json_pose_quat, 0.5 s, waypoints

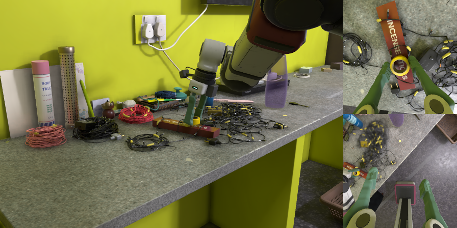R 620 -50 312, 22 12 -97, -31 -93 -18, 100. L 580 330 53, 7 23 -97, 86 -51 -5, 41. Camera -392 372 355, 96 3 -29, 3 -100 0
{"right": {"position": [0.620, -0.050, 0.312], "rotation": [0.076, -0.978, 0.164, -0.100], "gripper": 0.100}, "left": {"position": [0.580, 0.330, 0.053], "rotation": [0.081, -0.864, -0.490, -0.089], "gripper": 0.041}}

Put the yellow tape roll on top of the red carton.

{"right": {"position": [0.620, -0.050, 0.311], "rotation": [0.076, -0.978, 0.164, -0.101]}, "left": {"position": [0.581, 0.330, 0.048], "rotation": [0.077, -0.866, -0.485, -0.090], "gripper": 0.032}}
